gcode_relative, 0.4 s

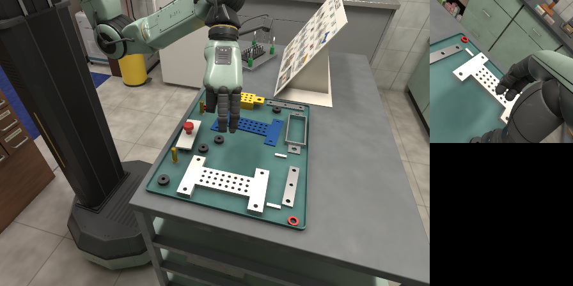R 566 -119 1000, 0 2 -100, 28 -96 -2, 65, tips 20 14 149, 31 98 150, 9 98 150, -13 49 80. Camera 703 -604 1370, -24 70 -68, 94 34 1

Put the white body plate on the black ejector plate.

G91 G1 X23.5 Y-82.2 Z-12.5 A-0.1 B0.3 C-8.2 S65.5
